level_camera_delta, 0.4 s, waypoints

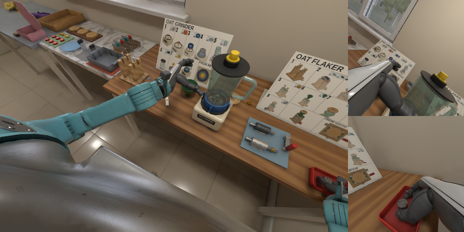R 611 575 73, 25 70 67, 94 0 -35, 21, tips 16 22 124, 15 71 125, 7 44 65. L 90 313 381, 97 23 11, 11 0 -99, 96, tips 15 37 106, 21 -130 107, 4 -131 108. Base. Camera 592, 0 83 56, 100 0 0

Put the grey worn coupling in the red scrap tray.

R500494500500500500504t499498500i500503500m500499508 L500500500t500500500i500501501m500500500 B500500500
